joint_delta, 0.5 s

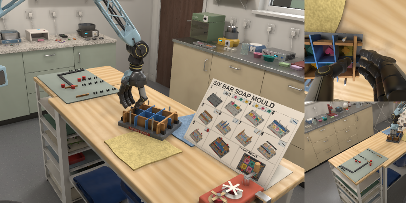R joints 52 49 16 97 -15 38 -120, 599 -435 98, 1 6 -100, -1 100 6, 20, tips 0 -23 176, 30 20 178, 0 20 178, -30 21 178. Torso joints 627. Camera -442 -1201 681, 77 49 -40, 55 -83 5

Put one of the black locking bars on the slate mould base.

R511464515500511540493501t500500500i500500500m500500499r500500500
